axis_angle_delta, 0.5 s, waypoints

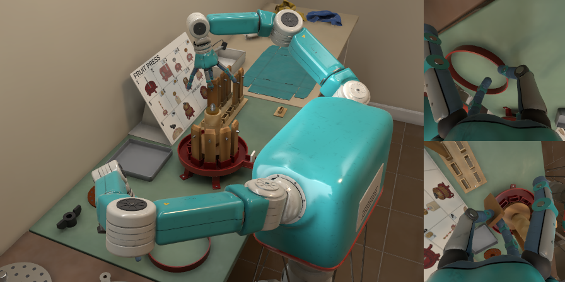R 509 -176 1018, -18 -10 -98, -49 87 1, 5, tips 0 -9 122, 80 0 120, 0 9 122, -80 0 120. L 369 352 833, -29 -18 -94, 79 52 -34, 20, tips 0 17 123, 96 0 108, 0 -16 123, -93 0 111. Base. Camera -257 950 1760, 45 -67 -59, -83 -56 0

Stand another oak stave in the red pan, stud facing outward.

right position: -2.7 13.3 2.4; rotation: 0.00 0.00 -1.00 56.0; gripper: 0.0; thumb: 0.0 3.0 -2.6; index: -0.4 0.0 0.2; middle: 0.0 -4.0 -4.5; ring: -0.3 0.0 -0.2
left position: 0.0 0.0 0.0; rotation: -1.00 0.06 0.05 0.1; gripper: 2.0; thumb: 0.0 0.0 0.0; index: 0.0 0.0 0.0; middle: 0.0 0.0 0.0; ring: -0.4 0.0 -0.3
base: 0.0 0.0 0.0
